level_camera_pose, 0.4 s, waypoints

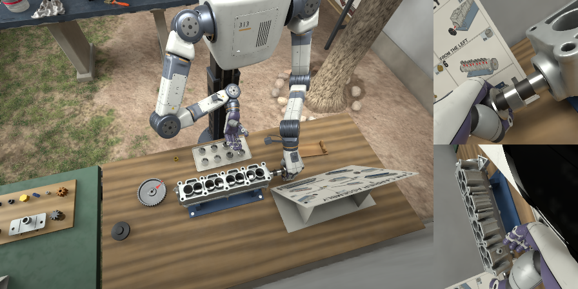R 107 780 455, 50 -11 -86, -46 81 -37, 64, tips 15 7 124, 21 86 125, 4 86 125, -12 87 122, -28 89 109. L 306 904 350, -6 98 -17, -30 14 94, 0, tips 17 -43 120, 20 -54 122, 5 -35 107, -9 -30 74, -19 -33 68. Base. Camera 950, 1 87 49, 100 -1 0
R527695364550489414454581463064t500500500i500500500m500500500r500500500l500500500 L576726337494598483470514594000t500500500i500500500m500500500r500500500l500500500 B500500500

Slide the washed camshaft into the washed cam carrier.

R526695364550489414454581463063m500499500r500499500l500501500 L583726342495598483464514592000t500484493i500506497m500505498r499499500l501500500 B500503465
